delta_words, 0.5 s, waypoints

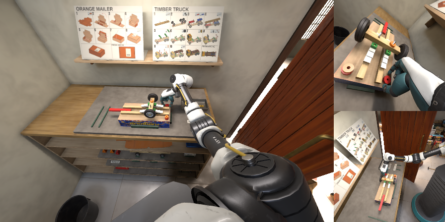R -1 577 618, 0 100 0, -96 0 29, 19, tips 15 23 124, 15 71 125, 6 43 74, -10 41 66, -21 39 60. Base. Head -33 46. Camera 689, 0 72 69, 100 0 0

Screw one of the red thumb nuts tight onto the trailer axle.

R down 4 close 11t500508499i500489499m500500500r500500499l500500500 B500500500
